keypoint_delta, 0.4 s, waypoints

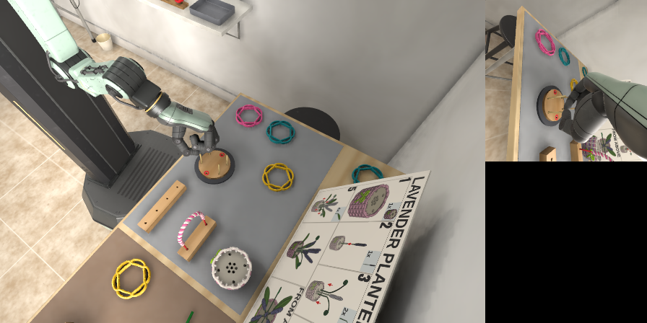R -126 638 396, 8 88 -46, 98 1 20, 0, tips 22 46 129, 25 65 131, 8 53 82, -13 49 73. Camera 700, -2 86 51, 100 2 0

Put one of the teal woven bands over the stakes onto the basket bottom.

R500500500496500498505500500t500494500i499507500m500500505r500499506
